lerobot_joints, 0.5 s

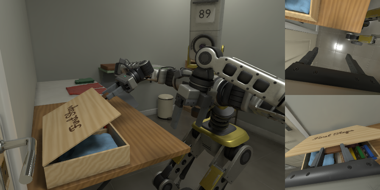R joints 98 37 -79 130 -137 98 86, 475 -101 212, 88 0 -48, 0 -100 0, 50. L joints 103 69 -68 129 -66 100 -26, 319 225 182, 14 -17 -97, -99 1 -14, 90. Torso joints 258. Base. Camera 690 638 423, -44 -86 -27, -89 46 1
{"right_j1.pos": 98.1, "right_j2.pos": 37.2, "right_j3.pos": -79.4, "right_j4.pos": 130.3, "right_j5.pos": -136.8, "right_j6.pos": 97.7, "right_j7.pos": 85.6, "right_grip.pos": 45, "left_j1.pos": 103.2, "left_j2.pos": 69.5, "left_j3.pos": -68.3, "left_j4.pos": 129.2, "left_j5.pos": -66.5, "left_j6.pos": 100.0, "left_j7.pos": -26.2, "left_grip.pos": 82, "t1.pos": 257.9, "forward.pos": 0.0, "left.pos": 0.0, "turn_left.pos": 0.0}

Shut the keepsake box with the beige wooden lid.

{"right_j1.pos": 97.5, "right_j2.pos": 37.4, "right_j3.pos": -81.5, "right_j4.pos": 132.9, "right_j5.pos": -137.1, "right_j6.pos": 97.8, "right_j7.pos": 88.3, "right_grip.pos": 38, "left_j1.pos": 103.5, "left_j2.pos": 69.4, "left_j3.pos": -68.1, "left_j4.pos": 129.0, "left_j5.pos": -66.1, "left_j6.pos": 100.3, "left_j7.pos": -26.2, "left_grip.pos": 82, "t1.pos": 255.6, "forward.pos": 0.0, "left.pos": 0.0, "turn_left.pos": 0.0}
